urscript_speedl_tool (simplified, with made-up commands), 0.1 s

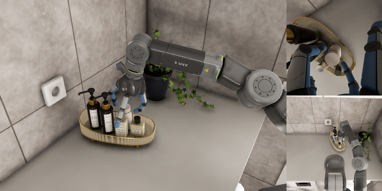R -65 562 735, -22 97 11, 95 23 -21, 61, tips 0 -38 146, 110 0 133, 0 38 146, -111 0 133. Camera 686, 0 57 82, 100 0 0

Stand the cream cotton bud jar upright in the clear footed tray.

speedl(in_tool([-0.009, 0.042, -0.214, 0.02, 0.03, -0.01]), a=5)
rq_move(147)
set_thumb([0.000, -0.028, 0.006])
set_index([0.000, 0.000, 0.000])
set_middle([0.000, 0.034, 0.005])
set_ring([0.000, 0.000, 0.000])
